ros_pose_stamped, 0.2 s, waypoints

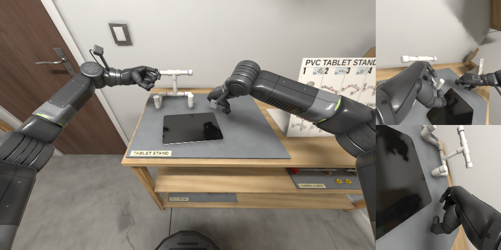R 615 -140 67, 18 -31 -93, 81 58 -4, 25, tips 16 19 106, 16 74 107, 6 44 74, -10 40 66, -21 39 59. L 652 123 171, -28 -88 -39, -92 36 -14, 22, tips 16 -22 106, 16 -74 107, 6 -44 73, -10 -40 65, -22 -39 59. Base. Head 0 35. Camera 169 0 411, 71 0 -71, 0 -100 0
right_pose: {position: {x: 0.6153, y: -0.1400, z: 0.0672}, orientation: {x: 0.445, y: 0.876, z: -0.099, w: 0.155}}
right_gripper: {position: 0.0248}
right_thumb: {thumb_x: 0.0158, thumb_y: 0.0188, thumb_z: 0.1062}
right_index: {index_x: 0.0165, index_y: 0.0735, index_z: 0.1074}
right_middle: {middle_x: 0.0059, middle_y: 0.0437, middle_z: 0.0737}
right_ring: {ring_x: -0.0103, ring_y: 0.0402, ring_z: 0.0660}
right_little: {little_x: -0.0213, little_y: 0.0390, little_z: 0.0592}
left_pose: {position: {x: 0.6518, y: 0.1226, z: 0.1707}, orientation: {x: 0.440, y: -0.708, z: 0.357, w: 0.421}}
left_gripper: {position: 0.0220}
left_thumb: {thumb_x: 0.0163, thumb_y: -0.0220, thumb_z: 0.1059}
left_index: {index_x: 0.0164, index_y: -0.0743, index_z: 0.1071}
left_middle: {middle_x: 0.0063, middle_y: -0.0436, middle_z: 0.0732}
left_ring: {ring_x: -0.0098, ring_y: -0.0402, ring_z: 0.0654}
left_little: {little_x: -0.0216, little_y: -0.0395, little_z: 0.0588}
base: {forward: 0.0000, left: 0.0000, turn_left: 0.000}
head: {pan: 0.000, tilt: 0.610}

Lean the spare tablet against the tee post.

right_pose: {position: {x: 0.6114, y: -0.1383, z: 0.0647}, orientation: {x: 0.378, y: 0.914, z: -0.068, w: 0.133}}
right_gripper: {position: 0.0253}
right_thumb: {thumb_x: 0.0158, thumb_y: 0.0185, thumb_z: 0.1068}
right_index: {index_x: 0.0164, index_y: 0.0747, index_z: 0.1073}
right_middle: {middle_x: 0.0059, middle_y: 0.0437, middle_z: 0.0747}
right_ring: {ring_x: -0.0106, ring_y: 0.0404, ring_z: 0.0663}
right_little: {little_x: -0.0211, little_y: 0.0392, little_z: 0.0601}
left_pose: {position: {x: 0.6406, y: 0.1201, z: 0.1606}, orientation: {x: 0.399, y: -0.769, z: 0.334, w: 0.371}}
left_gripper: {position: 0.0233}
left_thumb: {thumb_x: 0.0163, thumb_y: -0.0190, thumb_z: 0.1059}
left_index: {index_x: 0.0164, index_y: -0.0743, index_z: 0.1081}
left_middle: {middle_x: 0.0063, middle_y: -0.0436, middle_z: 0.0742}
left_ring: {ring_x: -0.0098, ring_y: -0.0402, ring_z: 0.0664}
left_little: {little_x: -0.0206, little_y: -0.0395, little_z: 0.0598}
base: {forward: -0.0002, left: 0.0000, turn_left: 0.000}
head: {pan: -0.002, tilt: 0.611}
